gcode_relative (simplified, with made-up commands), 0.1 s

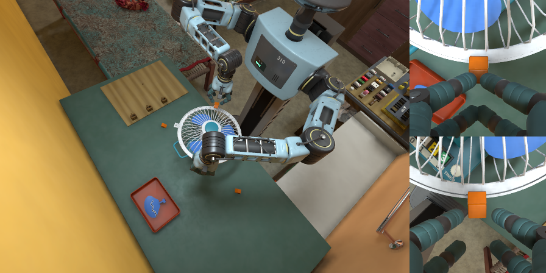R 330 -52 244, 1 -1 -100, 65 -76 1, 26, tips 18 -21 131, 19 21 131, -19 20 131, -19 -20 131. L 584 167 238, 3 -3 -100, -65 76 -4, 2, tips 18 10 129, 19 -9 129, -19 -5 128, -19 5 128. Base. Camera 776 299 971, -34 -28 -89, -79 60 11

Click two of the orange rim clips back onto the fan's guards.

T1 G91 G1 X0.0 Y0.0 Z0.0 A0.0 B0.0 C0.0 S25.3
T2 G91 G1 X0.0 Y0.0 Z0.0 A0.0 B0.0 C0.0 S0.0
